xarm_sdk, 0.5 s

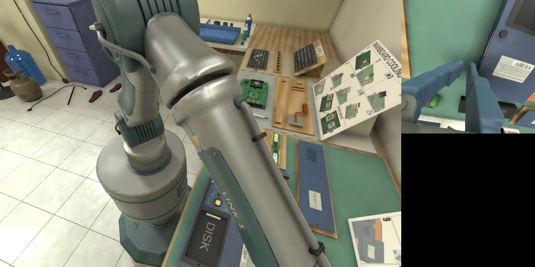R 409 -393 852, 0 0 -100, 19 98 0, 12. Base. Camera 291 -409 1360, -10 69 -72, 99 16 2
arm.set_servo_cartesian([409.0, -392.7, 852.1, 179.9, -0.1, 169.2])
arm.set_gripper_position(114)
base.move(0.0, 0.0, 0.0)

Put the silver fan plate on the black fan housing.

arm.set_servo_cartesian([409.2, -394.7, 946.0, 179.8, -0.1, 169.1])
